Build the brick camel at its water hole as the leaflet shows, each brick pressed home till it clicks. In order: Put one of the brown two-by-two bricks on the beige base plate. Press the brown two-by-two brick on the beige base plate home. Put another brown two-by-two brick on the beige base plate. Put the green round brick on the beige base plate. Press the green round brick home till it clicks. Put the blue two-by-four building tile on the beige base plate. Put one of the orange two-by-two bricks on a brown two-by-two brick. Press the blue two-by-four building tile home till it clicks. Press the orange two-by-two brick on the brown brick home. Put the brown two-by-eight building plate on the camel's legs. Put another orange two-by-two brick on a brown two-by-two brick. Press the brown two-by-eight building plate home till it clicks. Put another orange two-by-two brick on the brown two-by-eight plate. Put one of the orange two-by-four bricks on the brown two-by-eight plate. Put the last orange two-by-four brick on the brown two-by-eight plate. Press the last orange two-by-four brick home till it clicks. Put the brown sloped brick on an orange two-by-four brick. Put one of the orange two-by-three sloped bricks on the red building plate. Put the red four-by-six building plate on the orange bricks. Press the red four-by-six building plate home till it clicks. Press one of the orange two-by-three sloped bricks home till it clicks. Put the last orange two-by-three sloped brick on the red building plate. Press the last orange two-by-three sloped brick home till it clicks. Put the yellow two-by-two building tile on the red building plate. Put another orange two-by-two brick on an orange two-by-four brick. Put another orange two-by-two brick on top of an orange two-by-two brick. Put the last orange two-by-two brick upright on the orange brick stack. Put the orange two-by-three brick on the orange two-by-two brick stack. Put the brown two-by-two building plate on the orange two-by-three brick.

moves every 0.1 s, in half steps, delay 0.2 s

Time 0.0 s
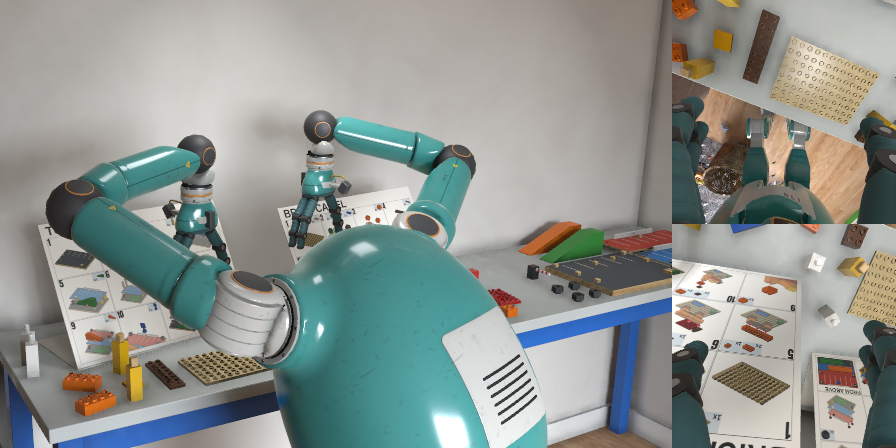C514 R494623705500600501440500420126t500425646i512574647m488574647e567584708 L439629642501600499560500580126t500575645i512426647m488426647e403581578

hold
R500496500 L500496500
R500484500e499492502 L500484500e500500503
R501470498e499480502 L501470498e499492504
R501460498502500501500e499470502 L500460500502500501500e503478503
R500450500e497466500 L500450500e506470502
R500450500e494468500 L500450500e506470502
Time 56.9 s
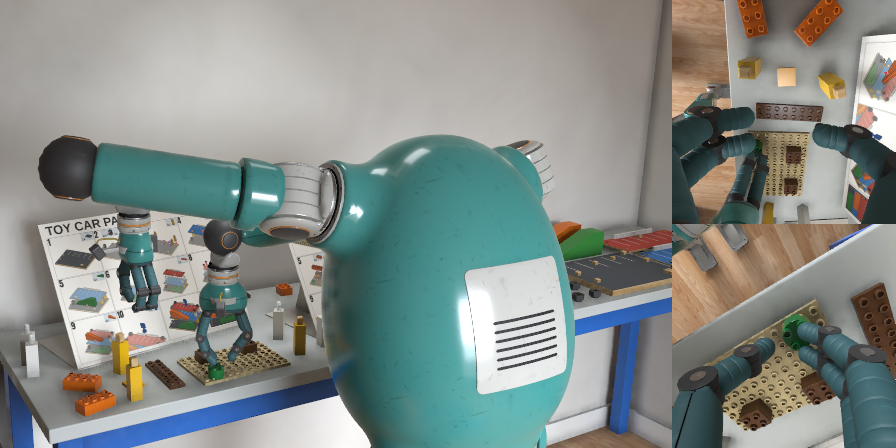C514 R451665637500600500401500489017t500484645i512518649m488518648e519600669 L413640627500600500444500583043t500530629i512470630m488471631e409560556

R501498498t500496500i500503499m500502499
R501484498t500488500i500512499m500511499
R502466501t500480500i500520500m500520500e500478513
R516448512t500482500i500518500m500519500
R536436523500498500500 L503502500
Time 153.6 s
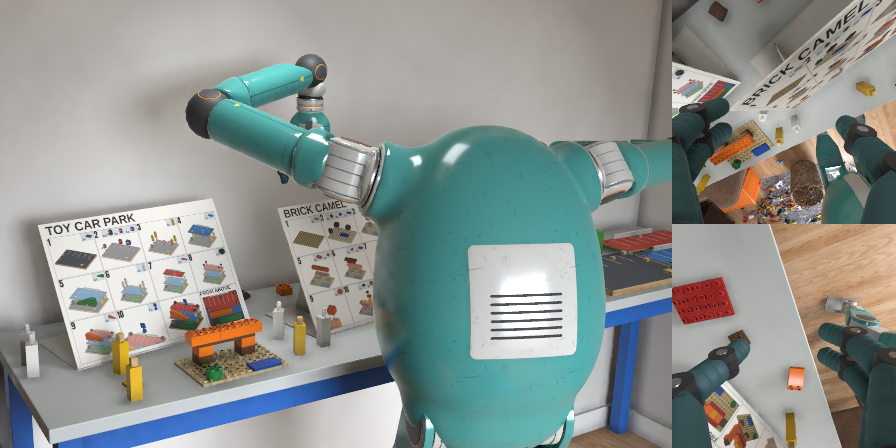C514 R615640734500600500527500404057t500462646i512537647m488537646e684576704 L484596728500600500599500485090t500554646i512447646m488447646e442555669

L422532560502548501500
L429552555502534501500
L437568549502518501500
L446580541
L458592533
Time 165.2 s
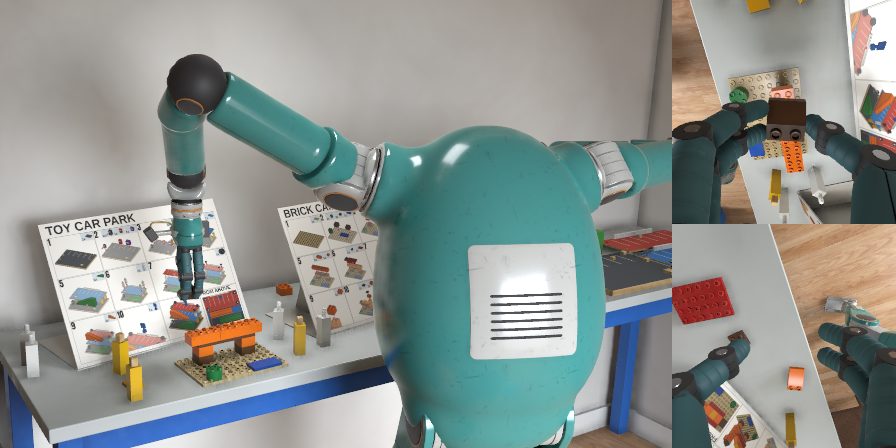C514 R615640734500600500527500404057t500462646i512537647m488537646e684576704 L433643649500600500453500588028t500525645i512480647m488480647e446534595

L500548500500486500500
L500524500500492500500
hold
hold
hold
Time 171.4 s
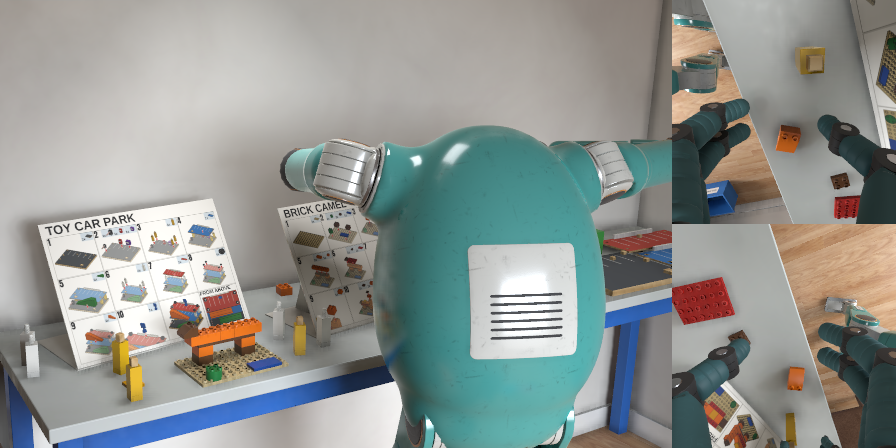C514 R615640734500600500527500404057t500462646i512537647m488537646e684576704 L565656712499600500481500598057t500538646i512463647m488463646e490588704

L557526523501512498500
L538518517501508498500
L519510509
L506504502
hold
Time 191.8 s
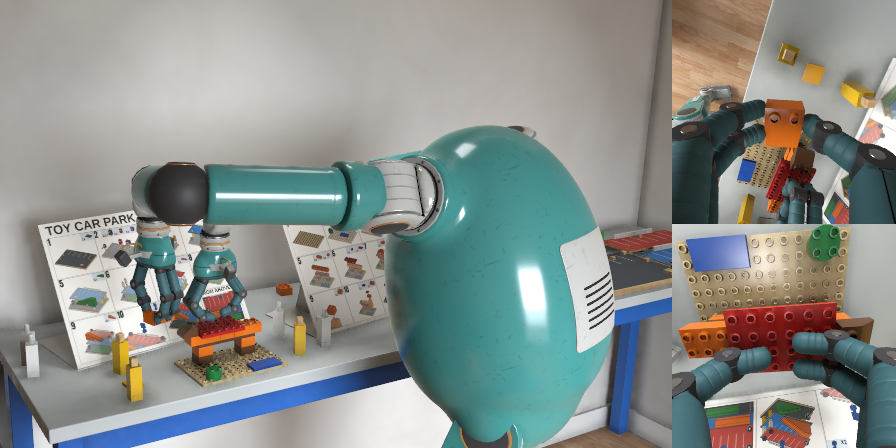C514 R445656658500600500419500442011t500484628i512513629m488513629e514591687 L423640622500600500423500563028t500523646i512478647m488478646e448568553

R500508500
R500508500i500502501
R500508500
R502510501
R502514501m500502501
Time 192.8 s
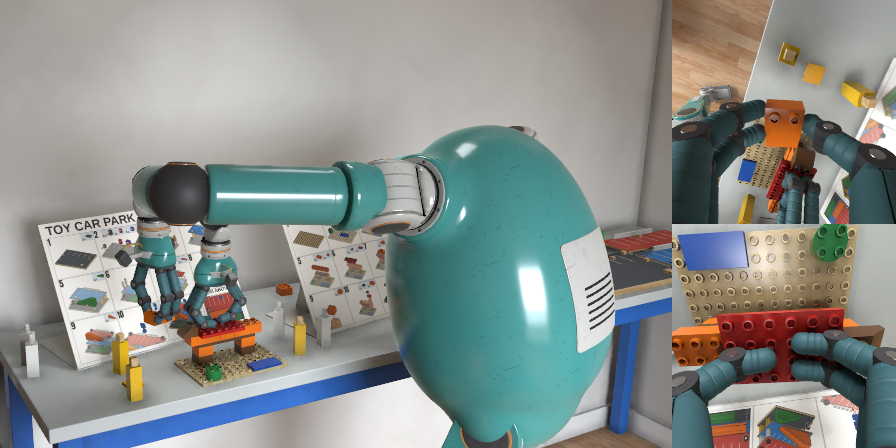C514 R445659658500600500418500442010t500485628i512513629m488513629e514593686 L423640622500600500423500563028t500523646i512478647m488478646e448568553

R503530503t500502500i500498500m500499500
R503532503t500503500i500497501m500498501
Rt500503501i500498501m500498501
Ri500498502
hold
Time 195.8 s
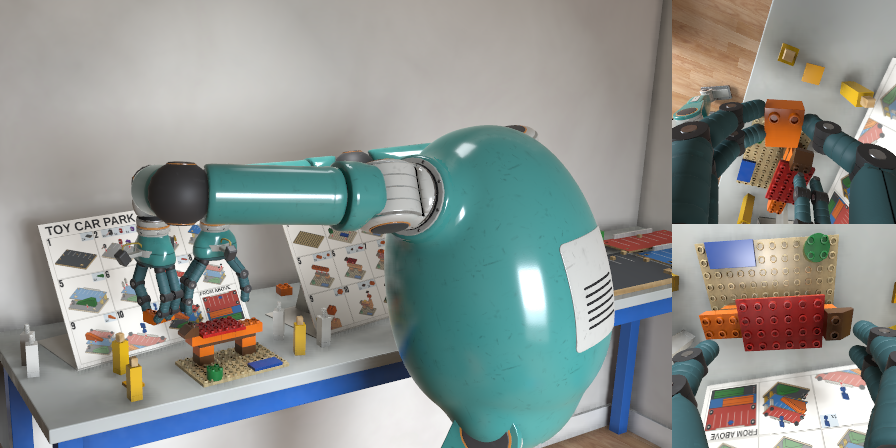C514 R445639658500600500419500442105t500438646i512561647m488561647e513584690 L423640622500600500423500564028t500522646i512477647m488477647e448568553

R545420515500494500500t500505500i500489500m500489500
R570444526500494500500t500506500i500488500m500488500 L508504509
R589472535500492500500t500507500i500487500m500487500e534500601 L516506522500502500500
R598492542500492497500t500508500i500488500m500488500e543494606 L529510540500506500500
R600500547500492497500t500508500i500495500m500495500e550496598 L540514558500510500500
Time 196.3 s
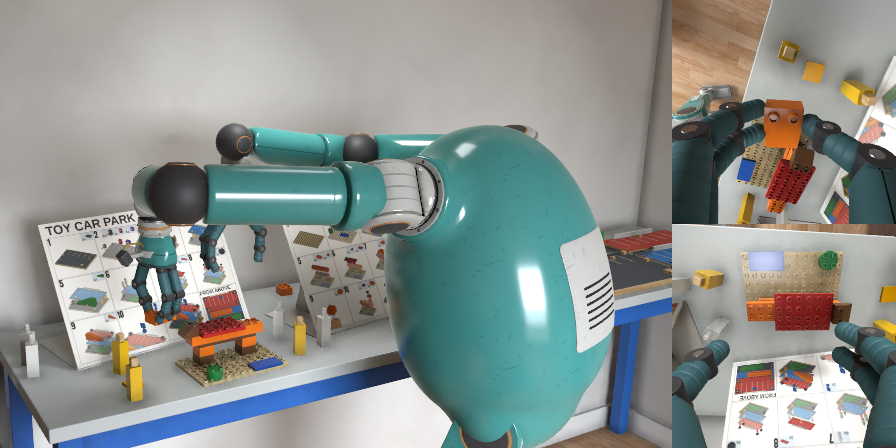C514 R462624665499600500423499436079t500448645i512544646m488544646e517579710 L425641625500600500423500564028t500522646i512477647m488477647e447569554

R596504554500490497500t500508500i500495500m500495500e557492594 L551518570500514500500
R592502561500490497500t500509500e563484589 L555516577500516500500
R589504566500490497500t500504500i500499500m500499500e570494581 L558518579500518500500
R585502570500490497500t500505500i500493500m500493500e575504575 L557518581500518500500
R582500573500490497500t500504500i500499500m500499500e580502572 L554516578500516500500
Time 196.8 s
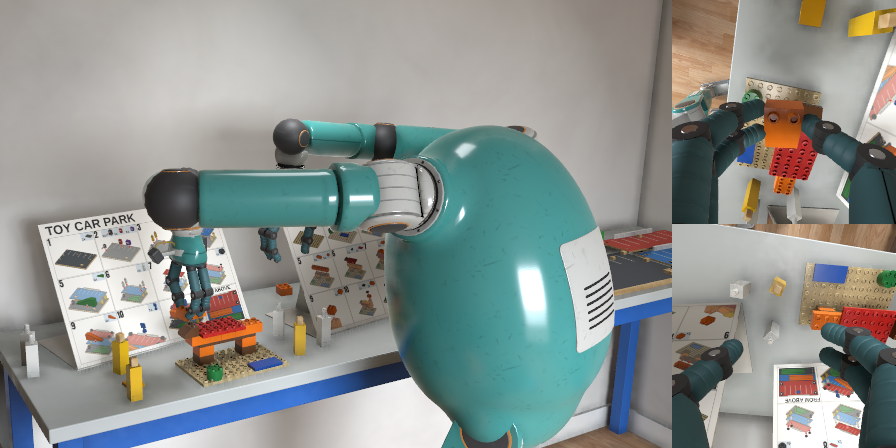C514 R487624681499600500429499430063t500458645i512538647m488538647e534576735 L440645646500600500434500575028t500522646i512477647m488477647e443575570

R581504575500490497500t500507499i500495499m500495499 L551518570500512500500i500505499
R578500575498488499500t500502500i500502500m500502500 L536520550500508500500
R576500574500488497500 L519526524500506500500
R575502575501490498500 L506522508
R574502577501490498500 L502510501
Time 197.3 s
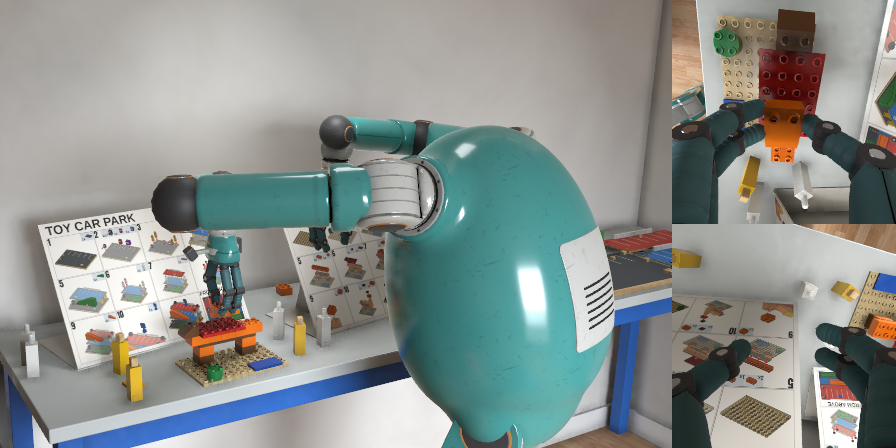C514 R507624700500600500436499423056t500463645i512536646m488536646e559576753 L449650659500600500441500581028t500522646i512477647m488477647e442580586

R574500580500488500500
R574500580498488499500
R572500578500488497500
R572500578501488498500
R572500578500490500500
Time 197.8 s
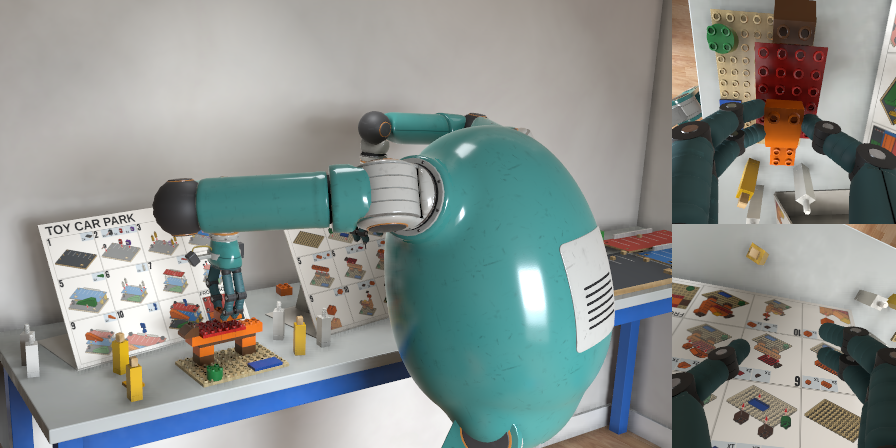C514 R527624722500600500445500417057t500462645i512537647m488537647e591571760 L450651659500600500441500581028t500522646i512477647m488477647e442581586

R571500580500490500500
R570500581500488500500
R568500583500488500500
R567500584501488498500
R566500586501488498500
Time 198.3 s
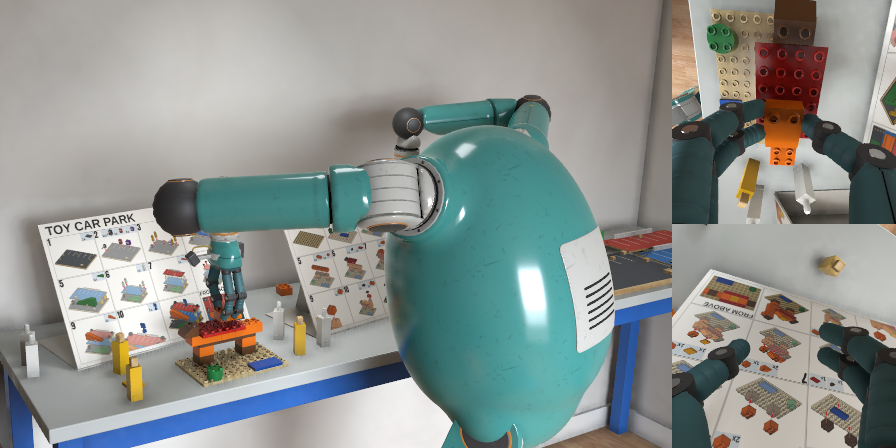C514 R549624746500600500455499411057t500462645i512537647m488537647e621558753 L450651659500600500441500581028t500522646i512477647m488477647e442581586

R562500588500490500500
R559500591500490500500
R555500592500488500500
R547500596502488501500
R540504601503490500500
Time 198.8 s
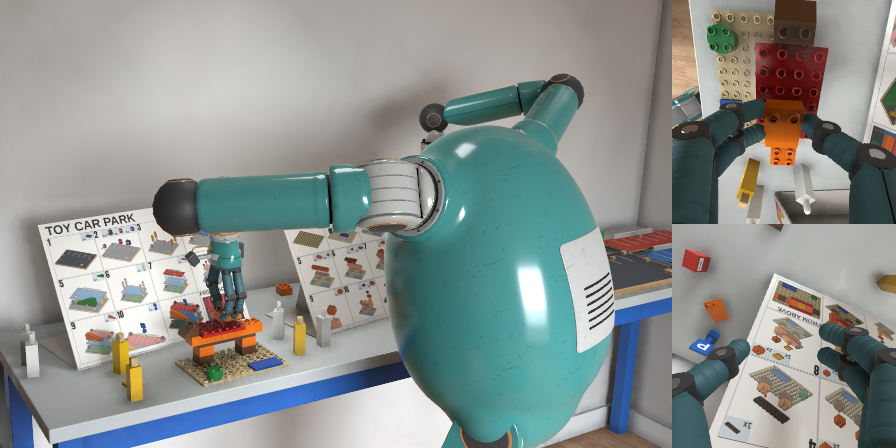C514 R565624771500600499464499407057t500462645i512537647m488537647e632547744 L450652659500600500441500581028t500522646i512477647m488477647e442581586

R534510601501490498500
R527534592500490500500
R520562575500492500500
R512584550501492498500
R506600524503492500500
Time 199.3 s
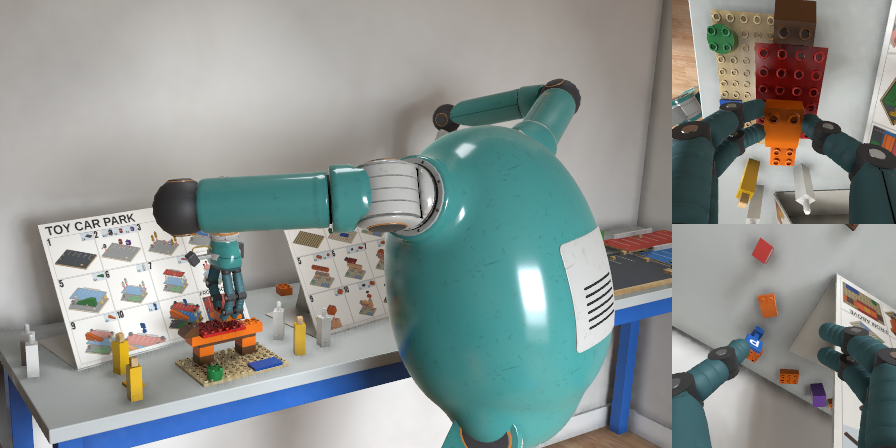C514 R573634796500600499472499404057t500462645i512537647m488537647e629554749 L450652659500600500441500581028t500522646i512477647m488477647e442581586

R501604508503492500500
R500600500502494501500
R498580499502494501500
R498556499e488524508
R498530499
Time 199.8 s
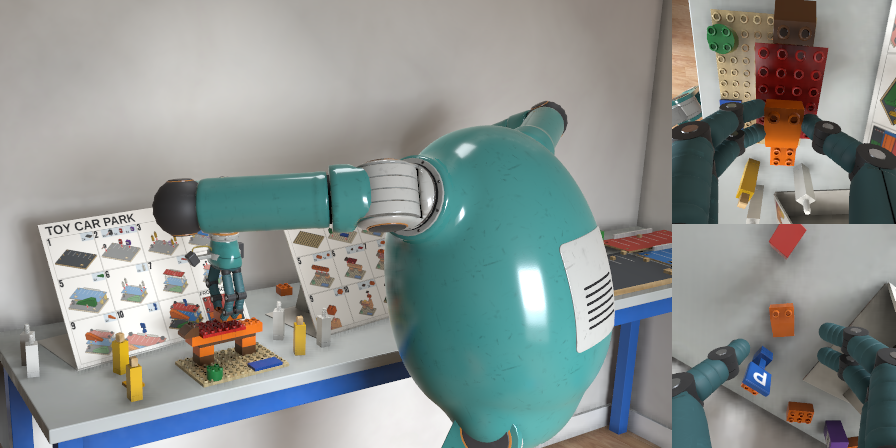C514 R573657797500600500478500402057t500462645i512537647m488537647e625566753 L450652659500600500441500581028t500522646i512477647m488477647e442581586

R500510500
hold
hold
hold
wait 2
R499498502
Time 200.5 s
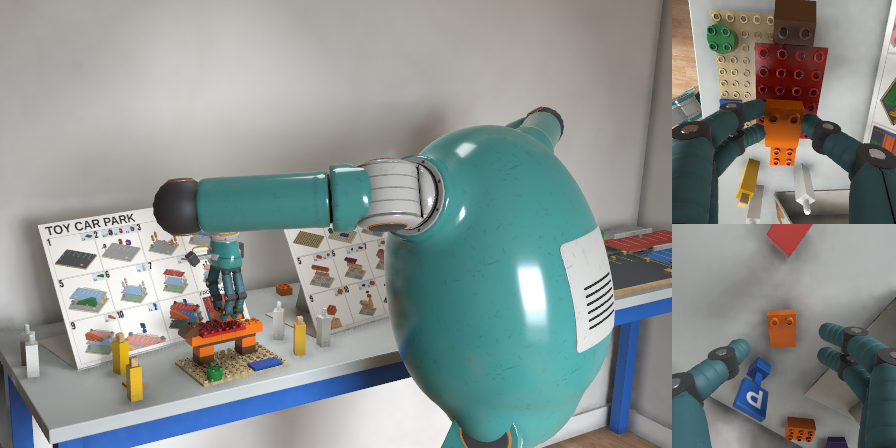C514 R573661797500600500479500402057t500462645i512537647m488537647e624568754 L450652659500600500441500581028t500522646i512477647m488477647e443581586

hold
hold
L499504504
L499508507499500502500
L500510506
L500508503
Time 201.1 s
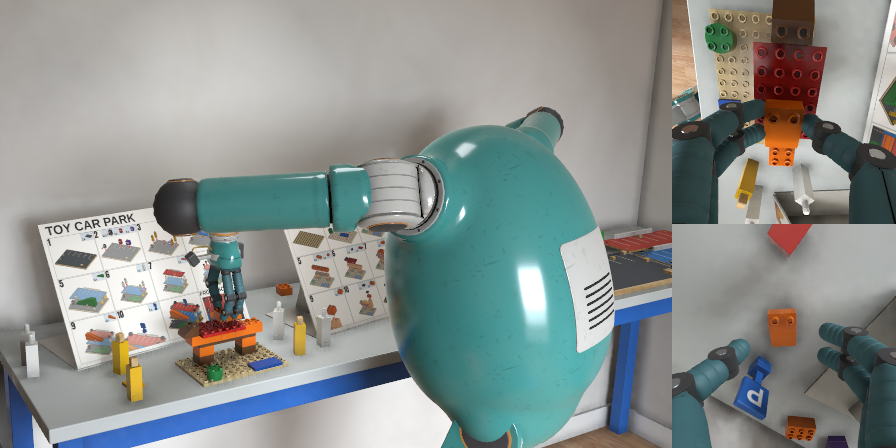C514 R573661798499600500478500402057t500462645i512537647m488537647e624568754 L450652660500600499441500581028t500522646i512477647m488477647e443581587

L502508501
L502506501
L500504500
L500502497
L498502499
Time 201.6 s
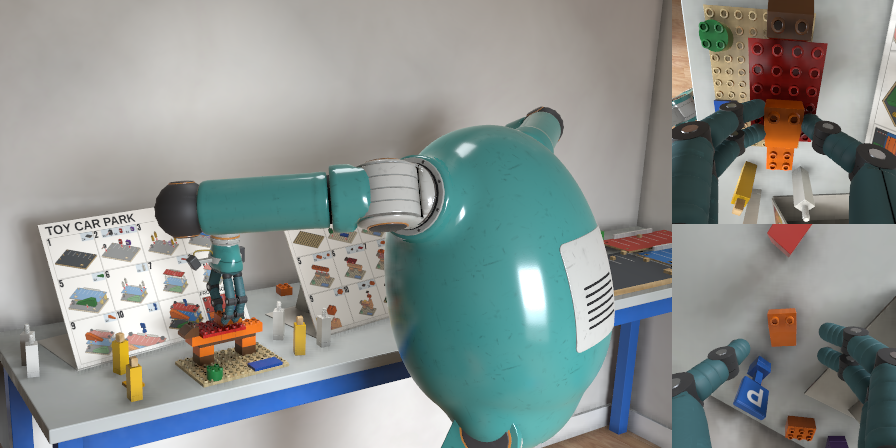C514 R573661798499600500479500402057t500462645i512537647m488537647e624568754 L450654660499600499441500581028t500522646i512477647m488477647e443582588

L497502500
hold
L499502502
L500504500
L500508500i500506498
hold
R500500500
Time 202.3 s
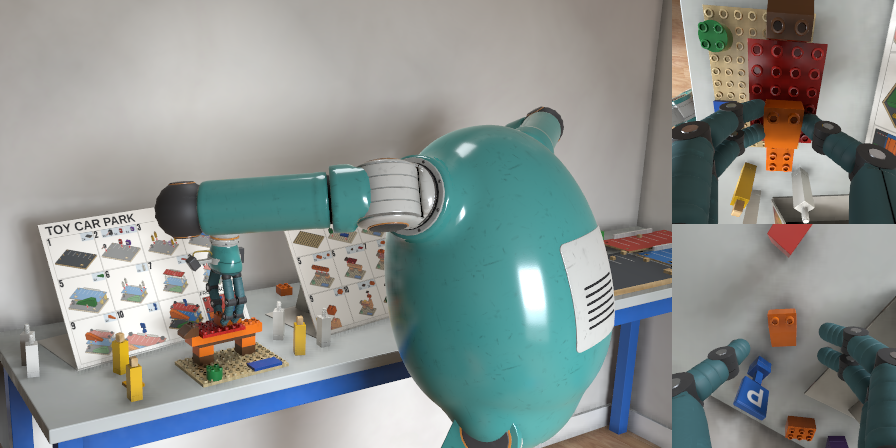C514 R573661798499600500479500402057t500462645i512537647m488537647e624568754 L450655660499600499441500581027t500522646i512477647m488477647e443583588

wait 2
L500500500t500497499i500503499m500502499
L500498500t500499500i500500501m500501500
L500498500t500501500i500498500m500499500
L500496500t500503500i500497500m500497500
L500486500t500504500i500496500m500496500
L500476500t500507500i500495500m500494500
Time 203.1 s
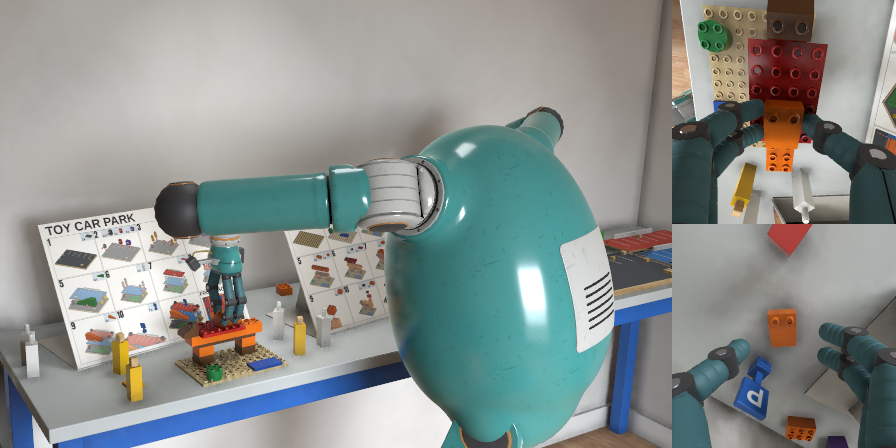C514 R573661798499600500478500402057t500462645i512537647m488537647e624568754 L450654660499600499441500581032t500524646i512475647m488475647e443583588

L500474500499500502500m500497500
L501476498t500503500
L502484501
L502494501
hold
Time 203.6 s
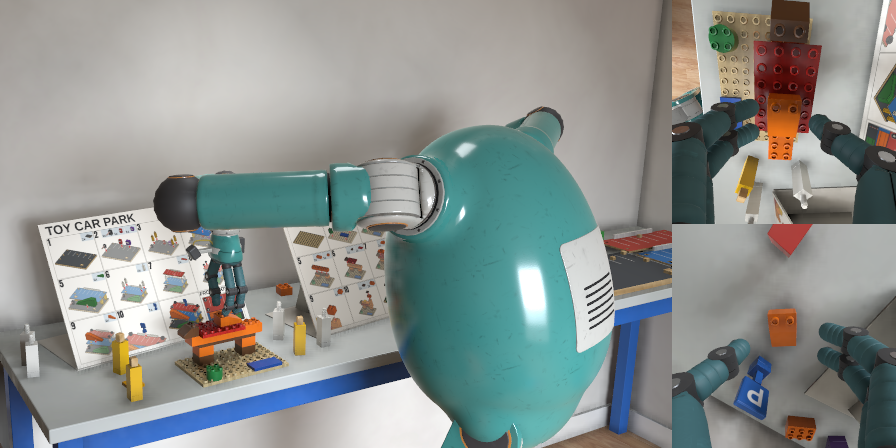C514 R573661798499600500479500402057t500462645i512537647m488537647e624568754 L450648660498600499441500581042t500530646i512471647m488471647e442579587

L500500500
L499500502t500499500i500502500
L498500514501500498500t500495499i500504499m500503500
L501500527t500497500i500503500
L501500533501500498500t500495499i500504499m500504499
L499500531501500498500t500501500i500501500m500501500
L499508520t500501500
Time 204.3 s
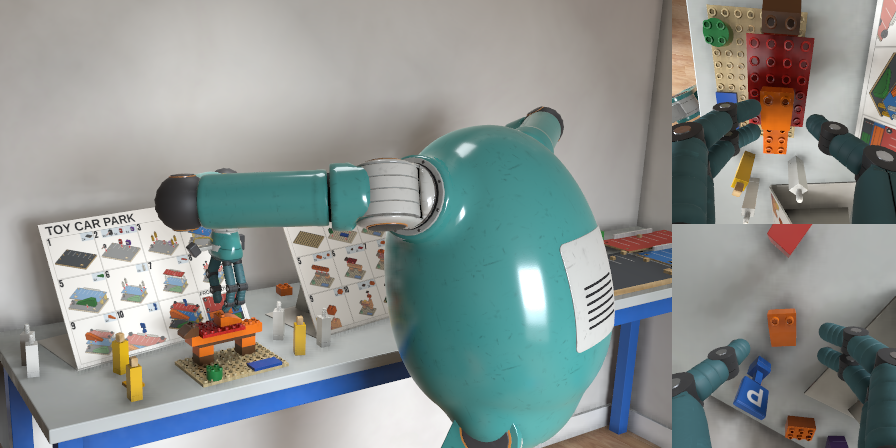C514 R573661798499600500478500402057t500462645i512537647m488537647e624568754 L450648664499600499441500581036t500527646i512474647m488473647e443580592

L499516507i500499500
L500516500
L500510500
L501508498
L501508498
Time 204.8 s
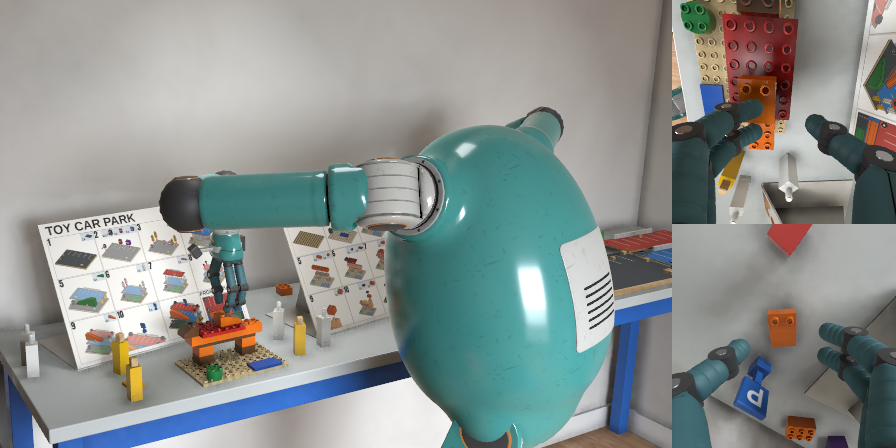C514 R573661798499600500479500402057t500462645i512537647m488537647e624568754 L449651668500600500441500581036t500527645i512474647m488474647e443582594

L500512497
L498514499
L500516497
L500516497i500498502
L500520497
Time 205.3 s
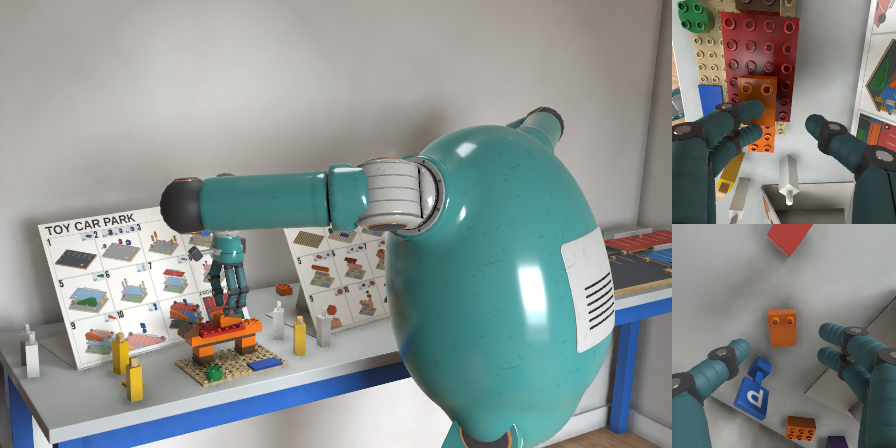C514 R573661798499600500479500402057t500462645i512537647m488537647e624568754 L450652668500600500441500581035t500527645i512475645m488474647e443582594

L498522496i500497503
L498524496
L498528496i500496504
L498530496i500495504
L495530496i500494505
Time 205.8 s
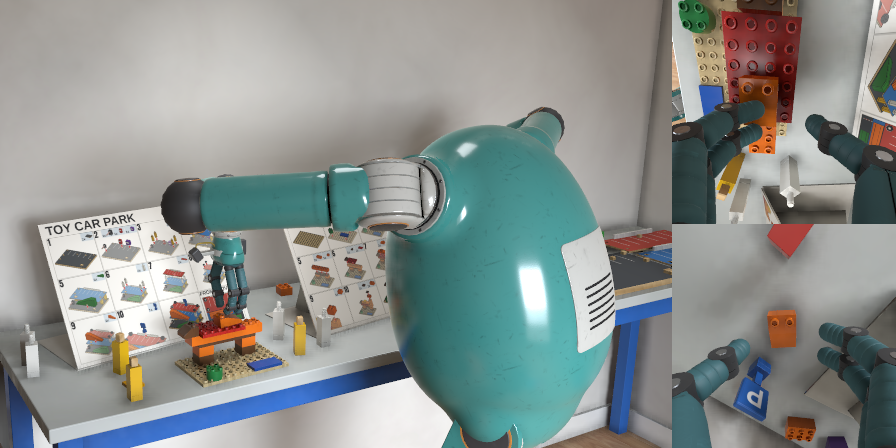C514 R574661797499600500478500402057t500462645i512537647m488537647e624568754 L450653668500600499441501581035t500527645i512476644m488474647e444583595

L494530495
L494528495i500493506
L494510498i500492506
L493492499i500491506
L496480499i500491505
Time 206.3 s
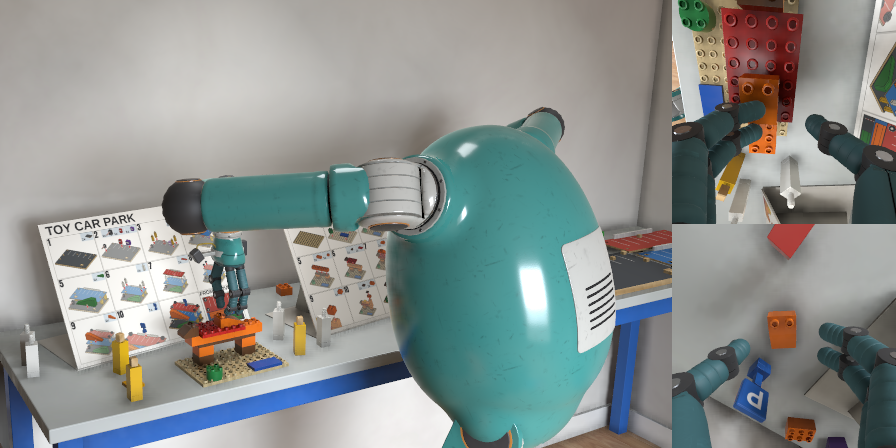C514 R574661797500600500478500402057t500462645i512537647m488537647e624568754 L450652668500600498441501581035t500527645i512477646m488474647e444583595

L498474499i500493503
L500480500i500501499
Li500505497
L500500500i500506496
hold
